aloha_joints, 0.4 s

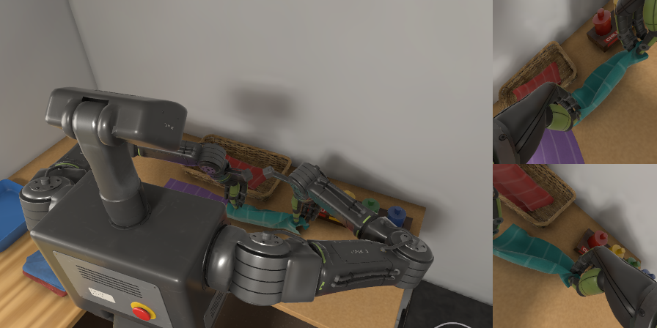R joints 56 51 -70 114 49 -79 66, 443 -186 82, -26 9 -96, 96 -6 -26, 0, tips 16 43 122, 21 57 125, 5 58 124, -13 54 121, -28 56 110. L joints 76 23 -95 104 55 -73 76, 435 4 81, -28 -1 -96, -94 20 27, 0, tips 16 -46 122, 21 -58 125, 3 -53 124, -13 -51 122, -27 -53 109. Torso joints 456. Base. Camera -302 -354 971, 69 29 -66, 35 -93 -5
[1.321, 0.409, -1.660, 1.807, 0.956, -1.269, 1.323, 0.00, 0.016, -0.046, 0.122, 0.021, -0.058, 0.125, 0.003, -0.053, 0.124, -0.013, -0.051, 0.122, -0.027, -0.053, 0.109, 0.974, 0.882, -1.228, 1.984, 0.863, -1.373, 1.155, 0.00, 0.016, 0.043, 0.122, 0.021, 0.057, 0.125, 0.005, 0.058, 0.124, -0.013, 0.054, 0.121, -0.028, 0.056, 0.110, 0.456, 0.000, 0.000, 0.000]

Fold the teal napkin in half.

[1.298, 0.444, -1.687, 1.950, 0.802, -1.305, 1.448, 0.00, 0.018, -0.058, 0.116, 0.020, -0.045, 0.121, 0.004, -0.050, 0.122, -0.013, -0.051, 0.122, -0.027, -0.053, 0.109, 0.915, 0.940, -1.242, 2.148, 0.716, -1.379, 1.270, 0.00, 0.018, 0.059, 0.115, 0.020, 0.047, 0.121, 0.005, 0.053, 0.122, -0.013, 0.055, 0.121, -0.028, 0.056, 0.110, 0.456, 0.000, 0.000, 0.000]
